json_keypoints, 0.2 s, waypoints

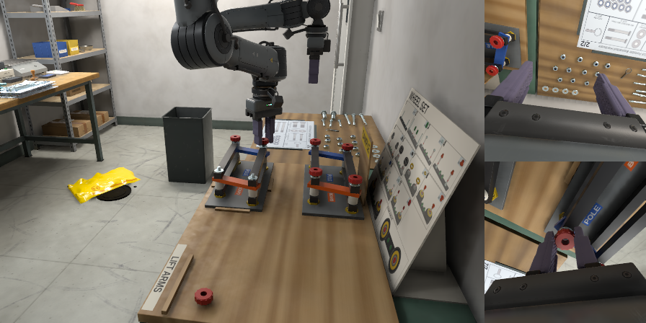R 161 51 901, 0 0 -100, -74 -68 0, 29. L 292 262 1049, 0 0 -100, 0 100 0, 94. Base. Camera 298 -998 1267, -17 91 -38, 98 19 -1
{"right": {"points": [160.4, 51.1, 1021.2, 178.9, 67.6, 901.2, 142.8, 34.6, 901.1]}, "left": {"points": [292.0, 261.7, 1169.3, 292.1, 318.7, 1049.3, 292.1, 204.7, 1049.3]}, "base": [0.0, 0.0, 0.000]}

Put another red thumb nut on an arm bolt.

{"right": {"points": [160.7, 51.4, 1019.2, 180.8, 54.2, 899.2, 140.9, 48.0, 899.2]}, "left": {"points": [291.9, 261.7, 1169.3, 291.9, 318.7, 1049.3, 291.9, 204.7, 1049.3]}, "base": [-0.1, -0.3, 0.000]}
